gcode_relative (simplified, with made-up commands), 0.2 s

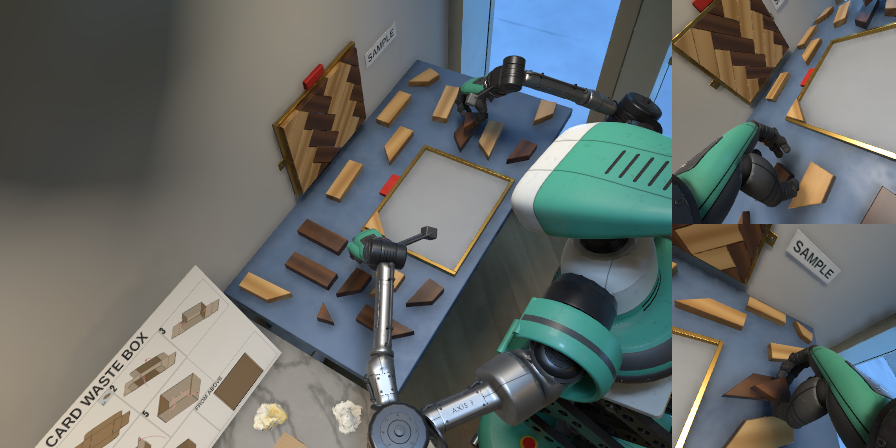R 538 -357 868, 0 0 -100, 93 -36 0, 29, tips 15 25 124, 24 70 125, 6 69 125, -10 42 56, -22 42 51. L 513 138 864, 0 0 -100, -85 52 0, 39, tips 15 -20 124, 23 -74 125, 6 -74 125, -10 -40 66, -21 -39 60. Base. Camera 62 665 1990, 43 -41 -81, -81 -57 -14

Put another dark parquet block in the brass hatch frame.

T1 G91 G1 X18.6 Y45.1 Z-1.3 A0.3 B-0.1 C-8.1 S14.5
T2 G91 G1 X-14.9 Y20.5 Z-0.2 A0.0 B0.0 C-14.4 S39.3
